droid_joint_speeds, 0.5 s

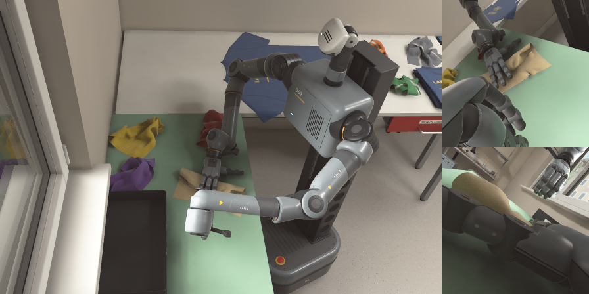R joints 9 59 -58 112 -6 -5 47, 455 -79 737, 27 34 -90, 57 70 43, 96, tips 124 1 32, 33 142 98, 6 153 101, -22 145 97. L joints 60 33 -35 60 91 -105 -92, 620 162 883, 3 3 -100, 58 82 4, 7, tips 17 -35 124, 25 -58 125, 6 -58 124, -14 -59 121. Torso joints 608. Base. Camera 1052 847 2133, -39 -58 -72, -87 48 8

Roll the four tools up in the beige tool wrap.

[0.04, -0.02, -0.02, -0.01, 0.01, -0.02, 0.00, 0.00, 0.000, 0.000, 0.000, 0.001, 0.012, -0.017, 0.000, 0.000, 0.000, 0.000, 0.000, 0.000, -0.01, 0.00, 0.00, 0.01, 0.00, 0.00, 0.01, 0.93, 0.000, 0.000, 0.000, 0.000, 0.000, 0.000, 0.000, 0.000, 0.000, 0.000, 0.000, 0.000, 0.000, 0.000, 0.000, 0.000]
